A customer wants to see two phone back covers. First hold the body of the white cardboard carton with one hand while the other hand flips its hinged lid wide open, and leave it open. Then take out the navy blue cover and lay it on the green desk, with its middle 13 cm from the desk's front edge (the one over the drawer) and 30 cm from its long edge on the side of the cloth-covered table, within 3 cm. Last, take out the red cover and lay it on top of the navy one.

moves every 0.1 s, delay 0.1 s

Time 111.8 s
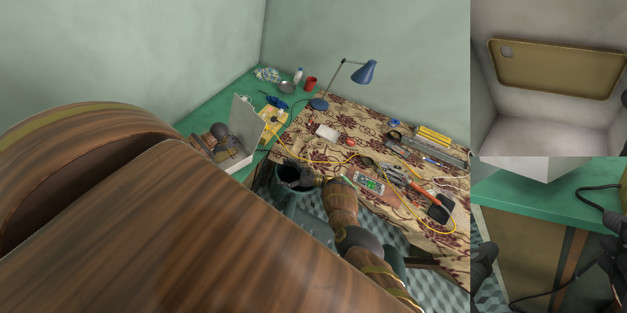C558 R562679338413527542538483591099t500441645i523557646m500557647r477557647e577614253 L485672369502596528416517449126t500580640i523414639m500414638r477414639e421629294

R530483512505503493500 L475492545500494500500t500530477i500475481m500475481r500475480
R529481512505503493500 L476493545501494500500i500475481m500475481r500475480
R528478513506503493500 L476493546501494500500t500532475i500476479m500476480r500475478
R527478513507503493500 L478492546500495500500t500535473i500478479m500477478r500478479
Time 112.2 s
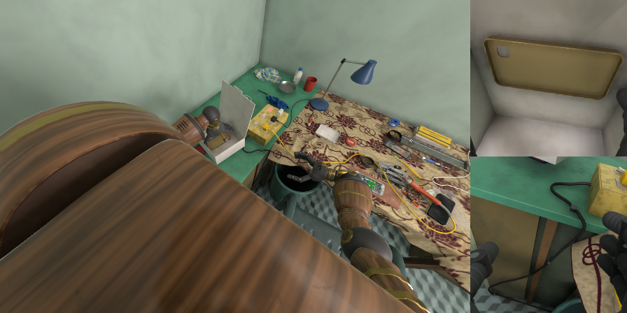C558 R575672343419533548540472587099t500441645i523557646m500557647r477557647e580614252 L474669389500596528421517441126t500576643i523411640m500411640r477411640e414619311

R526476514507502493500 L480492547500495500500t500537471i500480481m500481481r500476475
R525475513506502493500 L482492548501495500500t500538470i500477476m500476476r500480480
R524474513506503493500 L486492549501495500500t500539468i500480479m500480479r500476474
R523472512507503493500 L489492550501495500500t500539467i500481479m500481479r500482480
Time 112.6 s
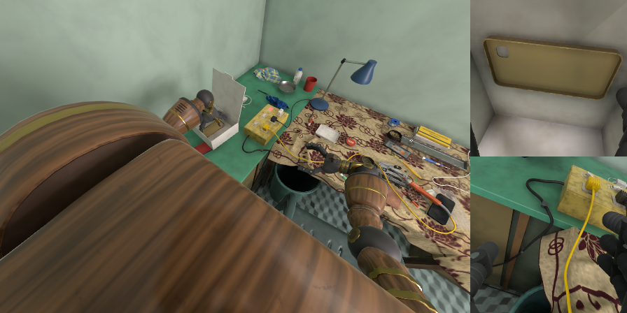C558 R587661350424537554539460583099t500441645i523557646m500557647r477557647e584611252 L466666411497596528426517435126t500576643i523411640m500411640r477411640e417613322

R521471512507502493500 L493492551501495500500i500479476m500479476r500480477
R519472511506502493500 L497491551501496500500i500485482m500481477r500482478
R517475509506502494500 L501492548501497500500t500538468i500483479m500483479r500483479
R515477508505502495500 L503492544501497501500i500485480m500485480r500486480
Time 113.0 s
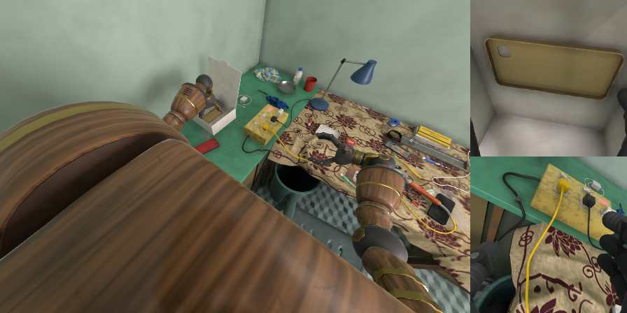C558 R596649355431539560537448577099t500441645i523557646m500557647r477557647e586610252 L463663433496596527430517430126t500578642i523413641m500413641r477413641e432609335

R512479506505501496500 L505493538501497501500i500485480m500485480r500485480
R510481505504501496500 L505494533i500484479m500484479r500484479
R507484503503501497500 L502494526502499500500i500483479m500483479r500483479
R506486503503501497500 L502494521502499500500i500483478m500482478r500482478
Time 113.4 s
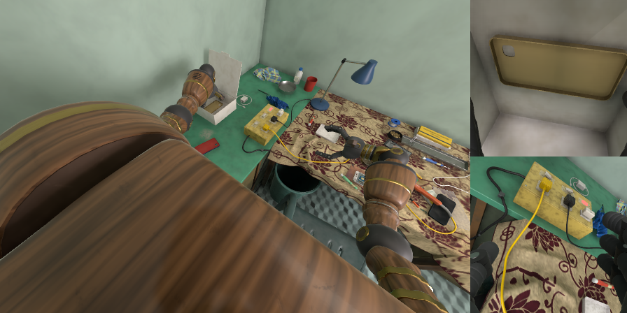C559 R601641358434540564535440573099t500441645i523557646m500557647r477557647e587609252 L464661449495596527433517428126t500581640i523416643m500416643r477416643e450598348

R505492501 L504497513501499501500i500482478m500482478r500482478
L505498505i500482478m500482478r500482478
Li500482478m500482478r500482478
Li500482478m500482478r500482478
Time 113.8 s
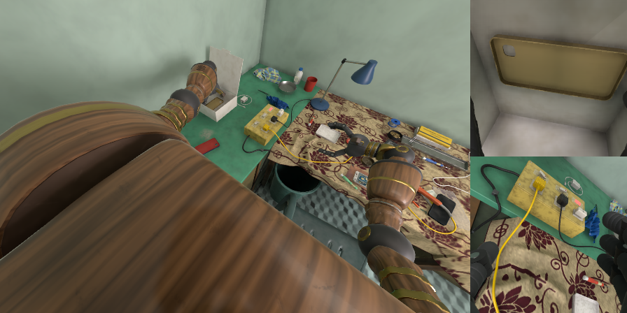C559 R603638358436540565534438571099t500441645i523557646m500557647r477557647e588608252 L465660454494596527434517427126t500582639i523416643m500416643r477416643e458587354

Li500482478m500482478r500482478
Li500482478m500482478r500482478
Li500482478m500482478r500482478
R497499500 Li500482478m500482478r500482478
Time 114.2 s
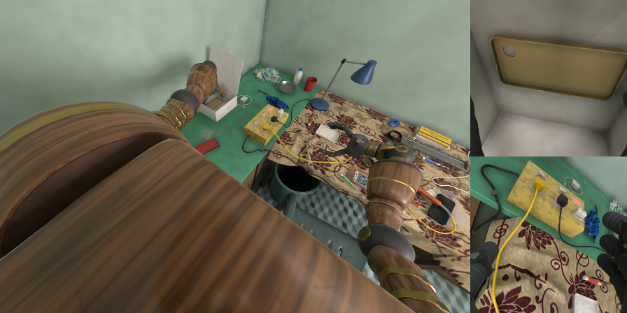C558 R603638358436540565534438571099t500441645i523557646m500557647r477557647e588608253 L465660454494596528434517427126t500581639i523416643m500416643r477416643e459587354

Lt500534471i500482478m500482478r500482478
R498499499 Li500481478m500481478r500481478
Lt500533470i500481477m500481477r500481477
L500499499i500481477m500481477r500481477
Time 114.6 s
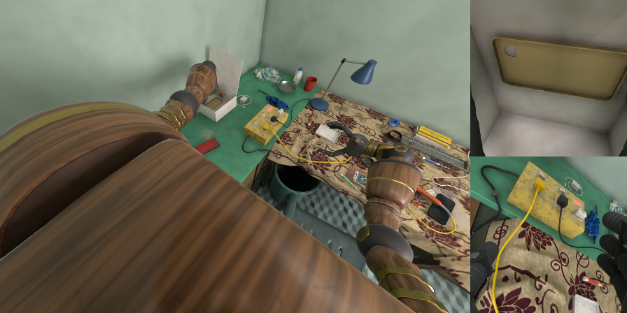C559 R602638358436540565534438571099t500441645i523557646m500557647r477557647e588609252 L465660454494596528434517427126t500584639i523417644m500417644r477417644e458588354

R500500499 Li500481478m500481478r500481478
R499504500e500504500 L499503500i500481478m500481478r500481478e499505500
R499511501e500512500 L499511500i500481478m500481478r500481478e499513500
R499518501e500519500 L499519500i500481478m500481478r500481478e500518500
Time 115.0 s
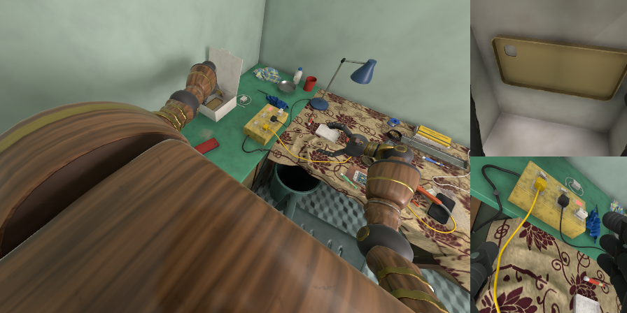C558 R602638359435540565534438571099t500441645i523557646m500557647r477557647e588608253 L465660454494596528434517427126t500583639i523417644m500417644r477417644e458587354

R500524500e500521500 L500523500i500481478m500481478r500481478e501519501
R501525499e501521500 L501524500i500481478m500481478r500481478e502518501
R501522499e501521499 L501522500i500481477m500481477r500481477e501519501
R500520499e500522499 L500519500i500481477m500481477r500481477e500521500
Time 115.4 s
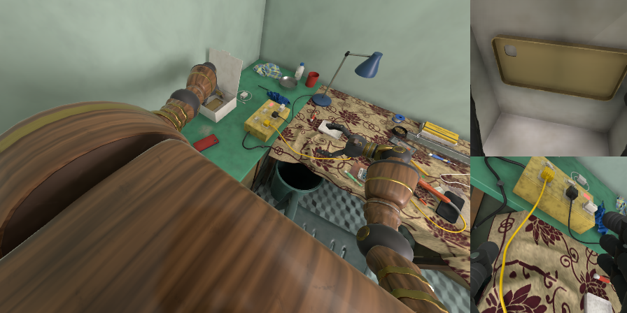C559 R602639359435540565534438571099t500441645i523557646m500557647r477557647e588607253 L465662454494596528434517427126t500583639i523417644m500417644r477417644e458586354

R500520499e500522499 L501519500t500534470i500481477m500481477r500481477e500521500
R500520499e500521499 L501519500i500481477m500481477r500481477e500521500
R501518499e500521499 L501517500i500481477m500481477r500481477e499522499
R500513499e500521499 L500512500t500532471i500481478m500481478r500481478e496524498
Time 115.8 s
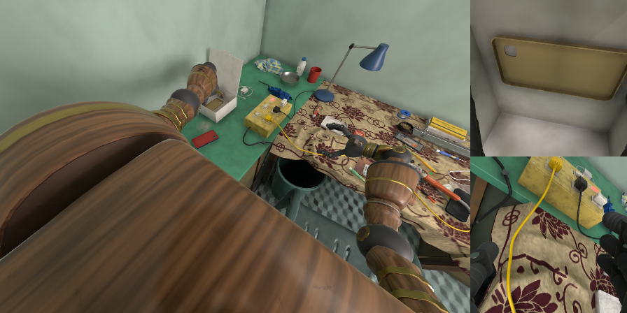C558 R602639358435540565534438571099t500441645i523557646m500557647r477557647e588607253 L465661454494596528434517427126t500584639i523417644m500417644r477417644e459586354

Li500481478m500481478r500481478
L497501498i500481478m500481478r500481478
R499498500 L498501498i500481478m500481478r500481478
R500501500 Lt500531472i500481478m500481478r500481478
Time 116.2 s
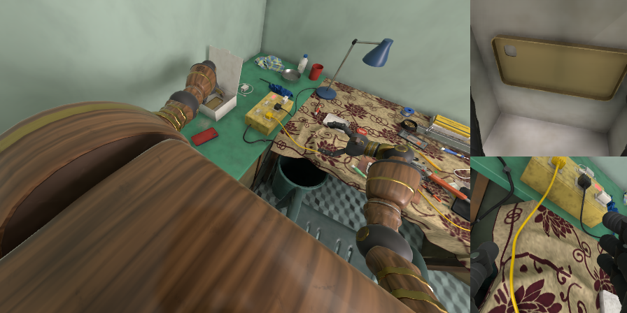C558 R602637359436540565534438571099t500441645i523557646m500557647r477557647e588609253 L465659454494596528434518427126t500584639i523417644m500417644r477417644e458588354

R502501500 Li500481478m500481478r500481478
R502501499 Li500481478m500481478r500481478
Li500481478m500481478r500481478
Lt500530473i500481478m500481478r500481478
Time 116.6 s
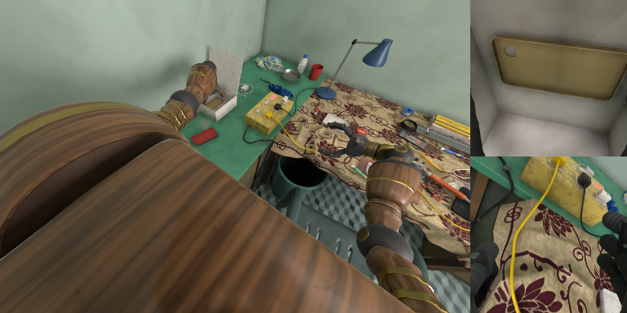C558 R603638358436540565534438571099t500441645i523557646m500557647r477557647e588609252 L465659454494596528434518427126t500584639i523417644m500417644r477417644e458588354

L500500499i500481478m500481478r500481478
Lt500530473i500481478m500481478r500481478
Li500481478m500481478r500481478
R499499500 L498500498i500481478m500481478r500481478
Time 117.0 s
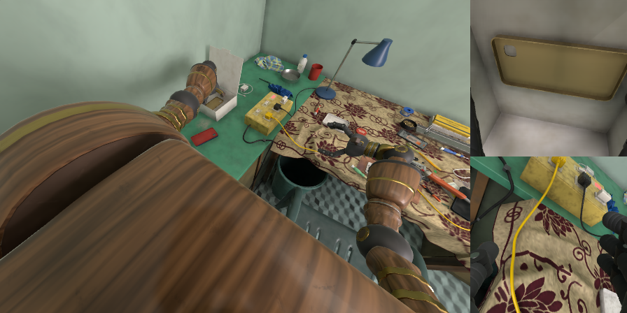C558 R602638358436540565534438571099t500441645i523557646m500557647r477557647e588609252 L465659454494596528434518427126t500583639i523417644m500417644r477417644e458588354

Lt500531472i500481478m500481478r500481478
R500500500 L499500499i500482478m500481478r500481478
R499500501 L498500499i500482478m500482478r500481478
Lt500532471i500482478m500481478r500481478
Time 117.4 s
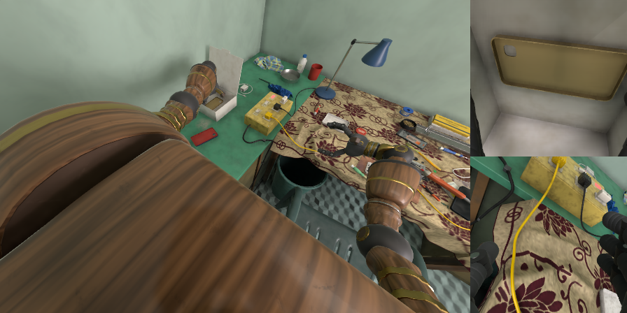C558 R602638358435540565534438571099t500441645i523557646m500557647r477557647e588609253 L465659454494596529434518427126t500583639i523417644m500417644r477417644e457589354

Li500482478m500481478r500481478
Li500482478m500481478r500481478
Lt500533471i500481478m500481478r500481478
R501500499 L501500500i500481478m500481478r500481478
Li500482478m500481478r500481478
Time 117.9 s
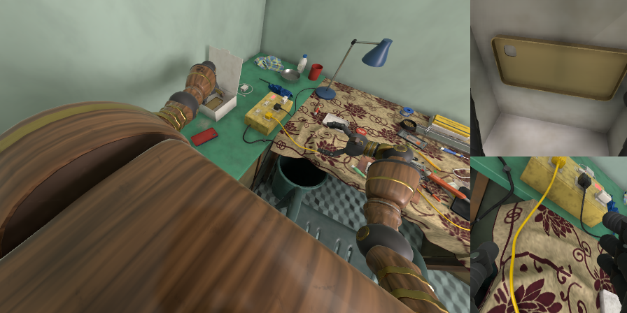C558 R602638359435540565534438571099t500441645i523557646m500557647r477557647e588608253 L465659454494596529434518427126t500583639i523417644m500417644r477417644e457589354

Li500482478m500482478r500482478
L500500499t500532471i500482478m500482478r500482478
Li500482478m500482478r500482478
Li500482478m500482478r500482478
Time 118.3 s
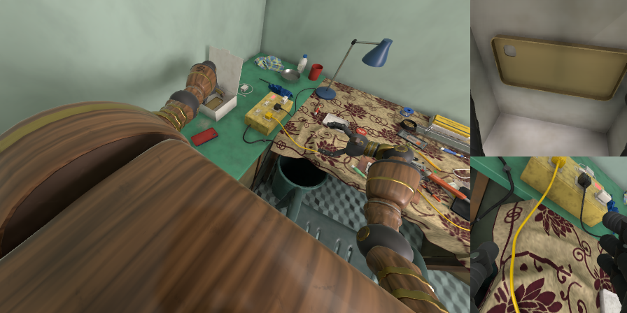C558 R602638359435540565534438571099t500441645i523557646m500557647r477557647e588609253 L465659454494596528434518427126t500584639i523417644m500417644r477417644e458588354

Lt500508495i500493494m500493494r500493494
Lt500505497i500494495m500494495r500494495
Lt500501501i500499498m500498498r500498498
Lt500496504i500501499m500506501r500501499
Lt500492506i500503501m500508503r500503501
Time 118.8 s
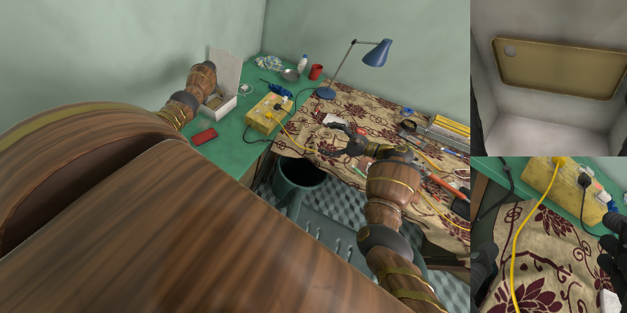C558 R602638358436540565534438571099t500441645i523557646m500557647r477557647e588609253 L465660454494596528434517427126t500584639i523418644m500418644r477418644e458588354

Li500503501r500503501
Lt500494503i500506502r500506502
Lr500506502
Lm500501500
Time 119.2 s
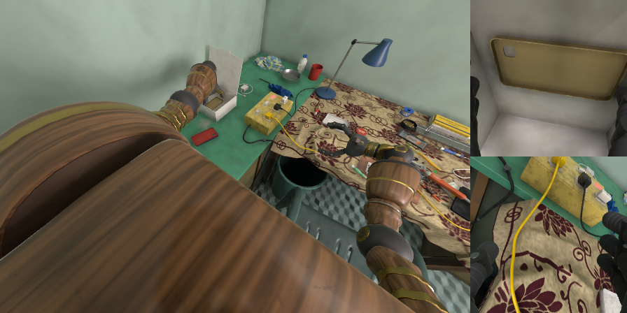C558 R602638358436540565534438571099t500441645i523557646m500557647r477557647e588609253 L465660454494596528434517427126t500576645i523423646m500425647r477423646e458588354

L500498500
L500489499
L499478498
L499469497
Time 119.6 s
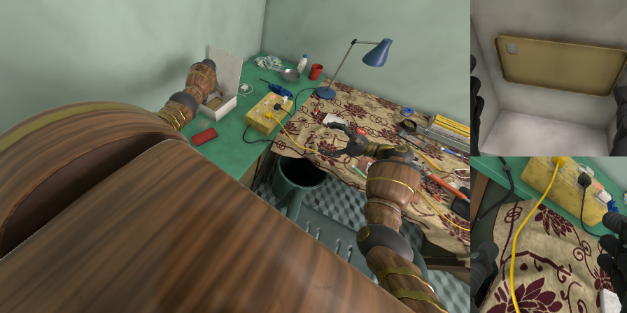C558 R602638358435540565534438571099t500441645i523557646m500557647r477557647e588609252 L465656454494596528434517427126t500575645i523426647m500426647r477426647e457589353

L500464495
L499463491502500500500
L499465486503500499500
L498473480505500499500
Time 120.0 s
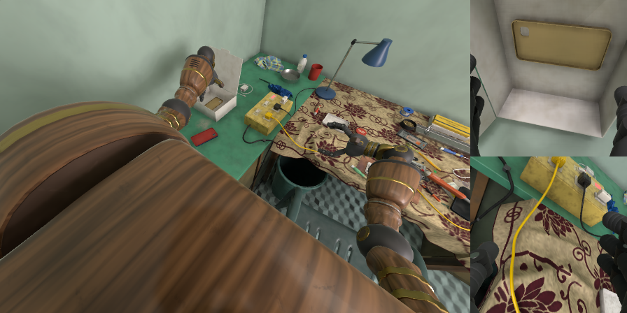C558 R602638358435540565534438571099t500441645i523557646m500557647r477557647e588609252 L465641451494595530434519427126t500575645i523426647m500426647r477426647e450593351

L497483474507500500500
L498490470508500500500
R500500500 L499492469509500499500
R501500500 L500492465510500499500
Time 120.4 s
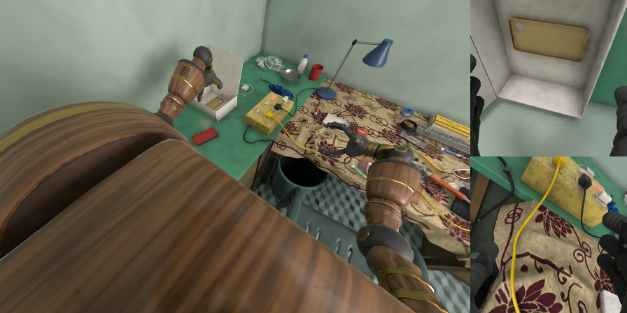C558 R603637359435540565534438571099t500441645i523557646m500557647r477557647e588609253 L464634441494592539434526430126t500575645i523426647m500426647r477426647e434601343

R501500500 L500492462511500499500
L499493465510500499500
L499495473507500499500
L499498487504500499500
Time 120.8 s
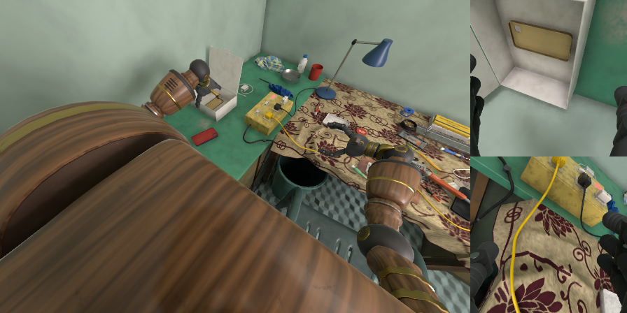C558 R603638359436540565534438571099t500441645i523557646m500557647r477557647e588608253 L464630425495584555434538435126t500575645i523426647m500426647r477426647e412600332

L499500497
L499500500499500500500
L499500500
hold
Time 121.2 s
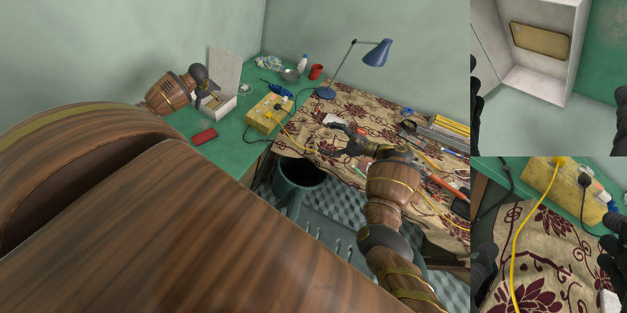C559 R602638358436540565534438571099t500441645i523557646m500557647r477557647e588609252 L464630422495583556434540436126t500575645i523426647m500426647r477426647e406596330

hold
hold
hold
hold
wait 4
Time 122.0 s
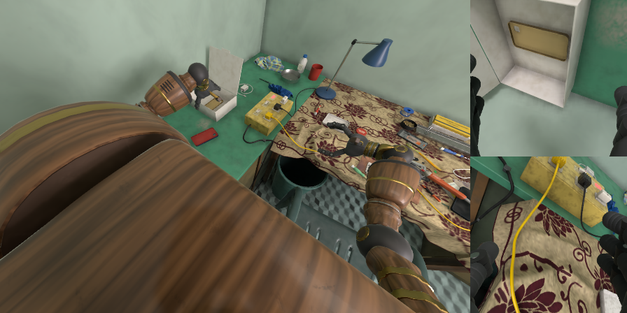C558 R602638359436540565534438571099t500441645i523557646m500557647r477557647e588609253 L463630423495583556434540436126t500575645i523426647m500426647r477426647e406597330

hold
hold
hold
hold
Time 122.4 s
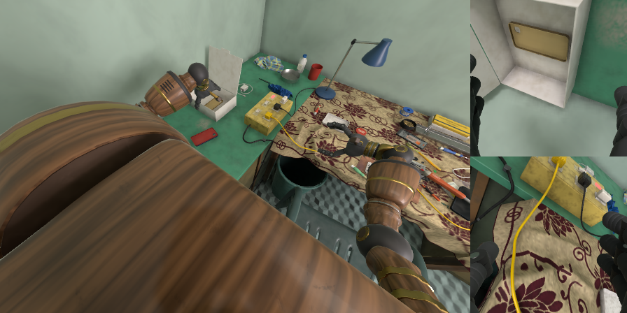C558 R602638359436540565534438571099t500441645i523557646m500557647r477557647e588609253 L463630423495583556434540436126t500575645i523426647m500426647r477426647e406597330

hold
hold
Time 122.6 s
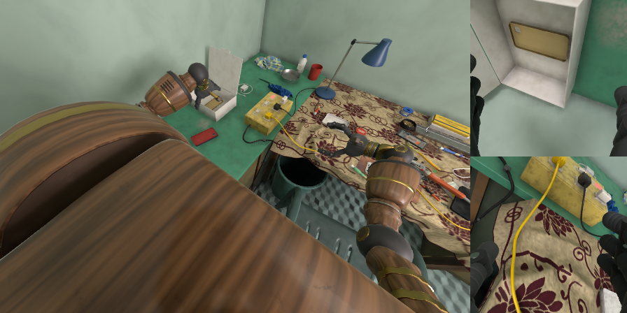C558 R602638359436540565534438571099t500441645i523557646m500557647r477557647e588609253 L463630423495583556434540436126t500575645i523426647m500426647r477426647e406597330

R499499500
hold
hold
R501500499 L501500500
hold
hold
hold
hold
R500499500
hold
hold
hold
hold
hold
hold
hold
hold
hold
hold
hold
L499499499
hold
R500500500 L500499500
R501501500 L502500501
hold
hold
L500499499
R500499500
R499499500 L499499499
hold
hold
R500500500
hold
L500500500
hold
hold
hold
hold
hold
hold
hold
hold
hold
hold
hold
hold
hold
hold
hold
hold
R500499500
R500500501
hold
hold
hold
R500499499
hold
hold
hold
hold
hold
hold
hold
hold
hold
hold
hold
hold
hold
hold
hold
hold
hold
hold
hold
hold
L500499499
R500499499
R501500500
R501500500
L500499500
hold
hold
R499500500 L499500499
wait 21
L499499500
hold
R499499499
L500500500
L500500500
R500500501
hold
hold
hold
hold
L501500500
hold
hold
hold
hold
hold
R500499500
hold
hold
hold
hold
hold
hold
hold
hold
hold
hold
hold
hold
hold
R500499499 L499499499
done
